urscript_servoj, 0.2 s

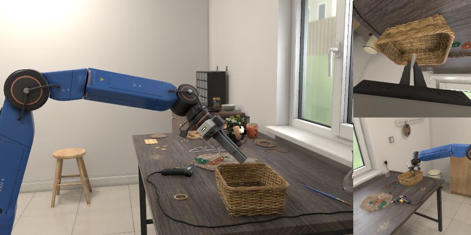R joints -9 12 90 -40 47 59, 1082 -70 150, 62 -37 -69, 51 86 0, 10. Camera 683 -1132 462, 17 97 -15, 98 -17 -2
servoj([-0.1570, 0.2092, 1.5739, -0.6925, 0.8122, 1.0362])
rq_move(235)

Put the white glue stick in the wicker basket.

servoj([-0.1529, 0.2115, 1.5714, -0.6779, 0.8136, 1.0247])
rq_move(239)
